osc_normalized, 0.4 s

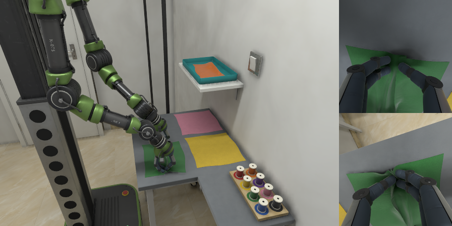R 387 -248 16, 0 0 -100, -98 20 0, 0, tips 0 -8 143, 12 8 145, -12 8 145. L 397 -51 16, 0 0 -100, 100 -1 0, 14, tips 0 14 143, 12 -18 145, -12 -16 145. Base. Camera 263 -1042 777, 17 85 -50, 98 -21 -3

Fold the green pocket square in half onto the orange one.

[0.000, 0.000, 0.000, 0.000, 0.000, 0.000, 1.00, 0.000, 0.000, 0.000, 0.000, 0.000, 0.000, 0.000, 0.000, 0.000, -0.010, 0.001, -0.003, 0.000, 0.000, 0.000, 0.95, 0.000, -0.013, -0.001, 0.000, 0.022, 0.002, 0.000, 0.017, 0.002, 0.000, 0.000, 0.000]
